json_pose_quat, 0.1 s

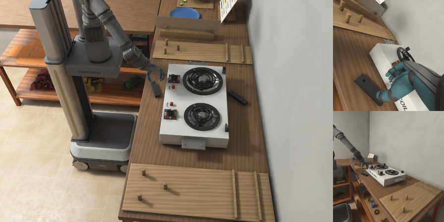R 394 -178 82, 1 -1 -100, 94 35 1, 41, tips 13 12 105, 18 67 105, 3 66 106. Base. Camera 562 -1340 1140, -6 67 -74, 100 9 0
{"arm": {"position": [0.394, -0.178, 0.082], "rotation": [0.008, 0.570, 0.821, -0.001], "gripper": 0.041, "thumb": [0.013, 0.012, 0.105], "index": [0.018, 0.067, 0.105], "middle": [0.003, 0.066, 0.106]}, "base": [0.000, 0.000, 0.000]}

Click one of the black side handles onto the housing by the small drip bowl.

{"arm": {"position": [0.394, -0.178, 0.073], "gripper": 0.042}}
